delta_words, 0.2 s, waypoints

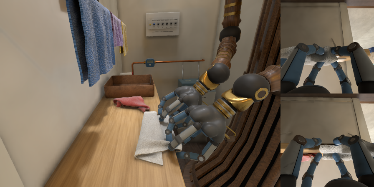R 107 341 556, -70 72 2, -51 -48 -71, 56, tips 0 -37 179, 39 0 179, 0 39 179, -39 0 179. L 102 339 374, -71 71 1, 49 50 -71, 33, tips 0 28 175, 26 1 173, 0 -24 173, -24 0 173. Base. Camera 1202, -1 36 93, 100 3 0

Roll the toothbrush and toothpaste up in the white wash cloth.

R right 1 up 2 tipaway 0 close 10t500505500i495500500m500494500r505500500 L right 1 up 1 tipaway 0 close 8t500496499i494499499m500505499r504500499 B500500500
